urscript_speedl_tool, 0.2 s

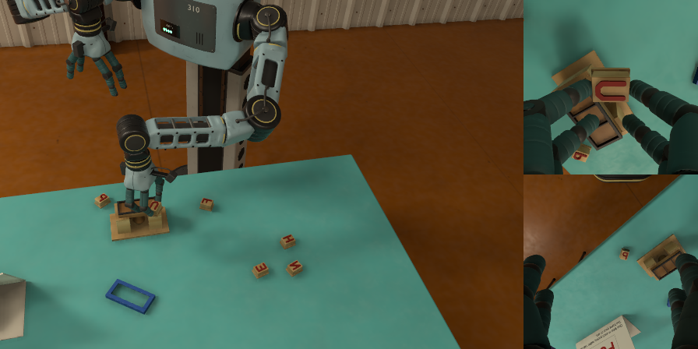R -341 771 1073, 0 100 0, 90 0 -43, 112, tips 19 -66 131, 19 66 131, -19 66 131, -19 -66 131. L -196 981 856, 9 100 -4, -28 -2 -96, 29, tips 19 22 131, 19 -23 131, -19 -19 130, -19 19 131. Base. Camera 1110, 7 70 71, 100 -9 0

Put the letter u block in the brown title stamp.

speedl(in_tool([-0.001, -0.002, 0.000, 0.00, 0.00, 0.00]), a=5) # right
rq_move(0) # right
set_thumb([0.000, 0.000, 0.000]) # right
set_index([0.000, 0.000, 0.000]) # right
set_middle([0.000, 0.000, 0.000]) # right
set_ring([0.000, 0.000, 0.000]) # right
speedl(in_tool([-0.135, -0.055, -0.027, -0.04, 0.09, -1.21]), a=5) # left
rq_move(223) # left
set_thumb([0.000, 0.000, 0.000]) # left
set_index([0.000, 0.005, 0.000]) # left
set_middle([0.000, 0.008, -0.001]) # left
set_ring([0.000, -0.007, 0.001]) # left
set_base([0.000, 0.000, 0.00])
